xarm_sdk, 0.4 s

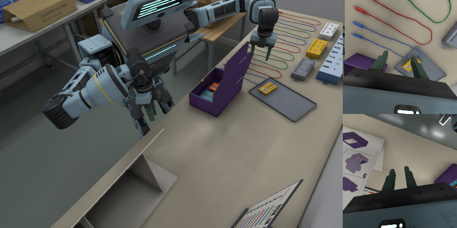R 429 -230 174, 19 1 -98, -70 71 -13, 26. L 415 420 129, -1 0 -100, 89 45 -1, 62. Base. Camera 1066 -569 913, -58 39 -72, 61 79 -7
right.set_servo_cartesian([428.7, -229.8, 173.9, -172.3, 8.1, -134.3])
right.set_gripper_position(197)
left.set_servo_cartesian([414.7, 420.4, 128.6, -179.3, 0.0, 116.9])
left.set_gripper_position(480)
base.move(0.0, 0.0, 0.0)

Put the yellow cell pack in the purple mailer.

right.set_servo_cartesian([429.1, -230.2, 173.7, -172.3, 8.1, -134.3])
left.set_servo_cartesian([515.5, 389.8, 104.9, -179.9, 0.1, 91.7])
base.move(-0.1, 0.0, 0.0)
